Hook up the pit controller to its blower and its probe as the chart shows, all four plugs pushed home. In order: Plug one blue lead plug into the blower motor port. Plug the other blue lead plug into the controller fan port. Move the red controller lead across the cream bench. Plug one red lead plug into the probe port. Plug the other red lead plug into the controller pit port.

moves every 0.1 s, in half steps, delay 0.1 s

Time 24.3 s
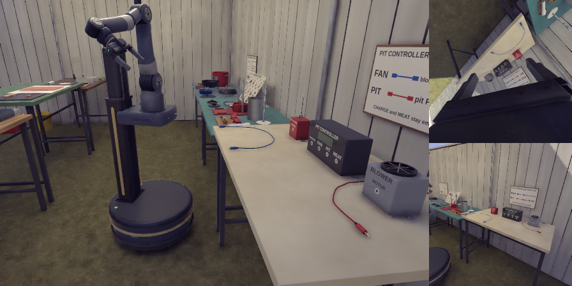C520 R409517567575566494530474592110e401457644

hold
B500498500
B502494501
B504489503
B505483505
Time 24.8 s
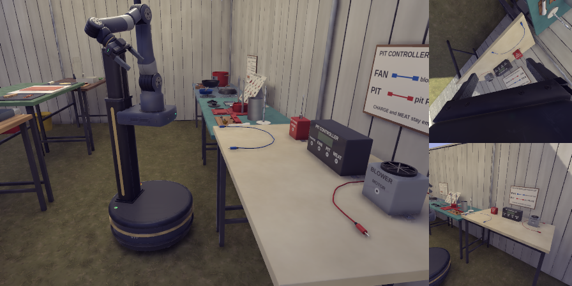C520 R409517565575566494530475592110e401457643

B506478506
B508472507
R501500499 B510467508
B512462509
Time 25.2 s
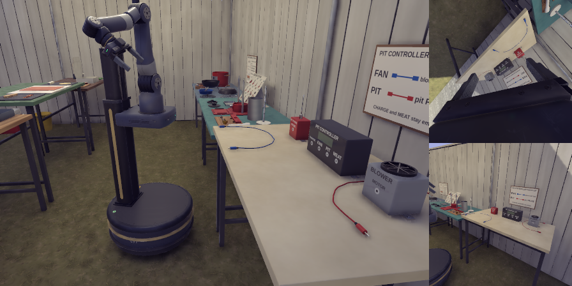C520 R412517555575566496528475593110e402457634

B513458510
B514454511
B516449513
B517446514
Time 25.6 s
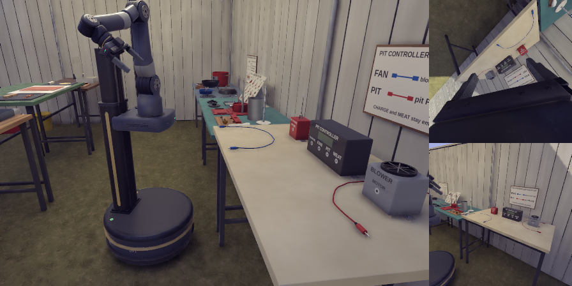C520 R417517535575566498525475593110e404457615

B518442515
B519439515
B520436515
B520436516
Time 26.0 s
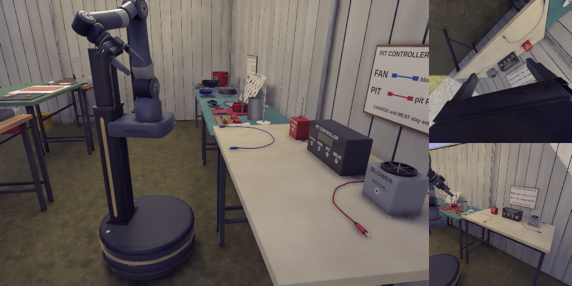C520 R425517509575566502521474594110e408457589

B521432517
B521432517
B522430517
B522430517
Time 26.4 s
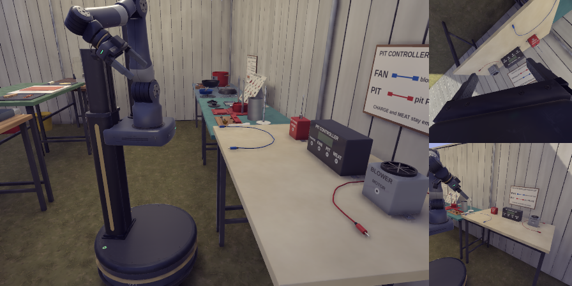C520 R435517480575566506515475595110e414457559

B521432517
B521433517
B521433517
B521433517
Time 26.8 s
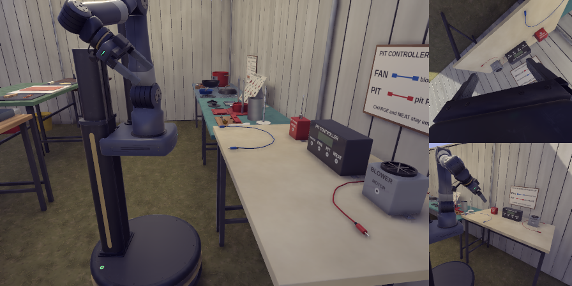C520 R447517451574566510510475596110e422457529

B519436516
B519437515
B518442514
B518444514
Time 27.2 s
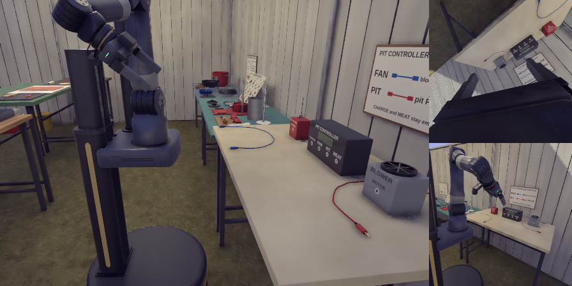C520 R459517424574566513506474596110e431457500

B516447513
B515452512
B514456511
B512460510
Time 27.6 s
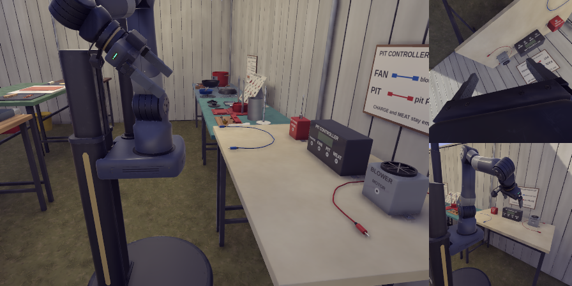C520 R471517403573566516502474597110e439457478

B510466509
B509471508
B508475506
B506480504
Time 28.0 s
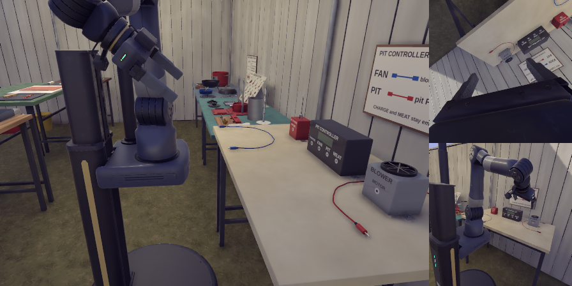C520 R478517390573566518499474597110e445457463

B504486503
B502492502
hold
hold
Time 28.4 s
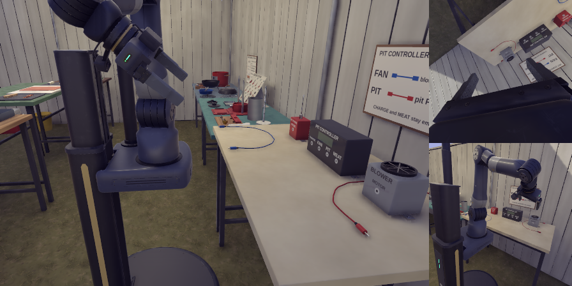C520 R481517385572566519499474597110e448457456

R500500503500500500496
R505502507499494499500
R508504515497488495493
R513510528494478489500
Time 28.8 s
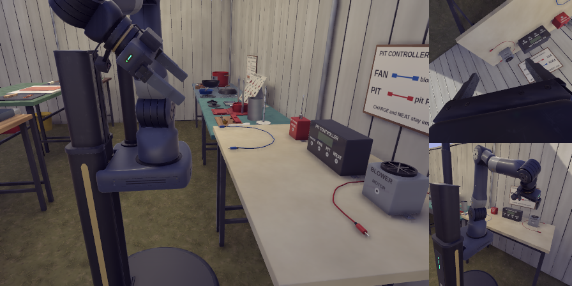C520 R481517387572566520495475597102e448457456

R518516540491468484497
R524522554489456479500
R529528566486446474496
R533532575483440468500
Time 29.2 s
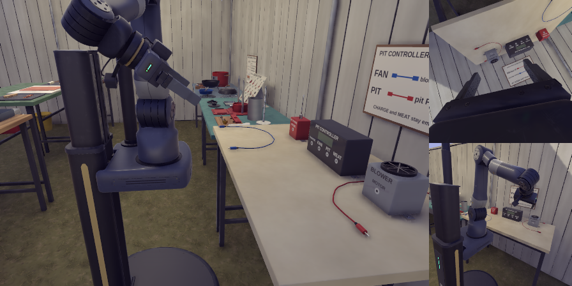C520 R486521397573558536466485593095e448457455

R531532579482438466496
R530532580482438463500
R527530578484440461496
R527530578485438460500
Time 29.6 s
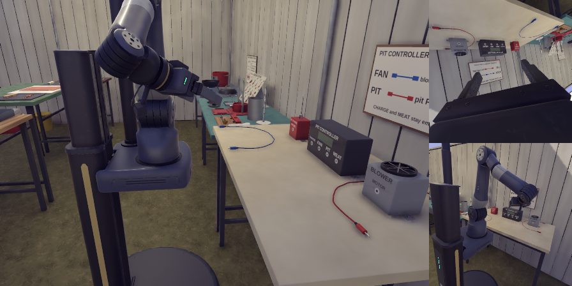C520 R493529414564546561427512568087e450457451

R526530576486438458496
R523528574488440460500
R518526573489442458496
R518526573492442455500
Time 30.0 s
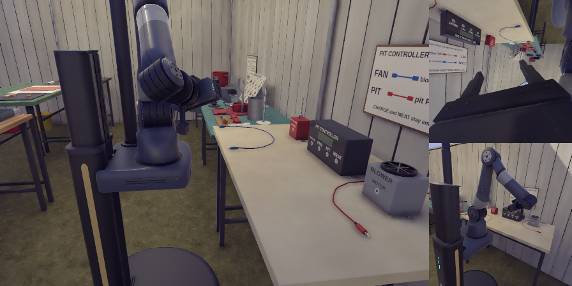C520 R499535431543537583413543526079e455459445

R515526570492442455496
R514526569493442454500
R514526566496444453496
R512526564499442453500
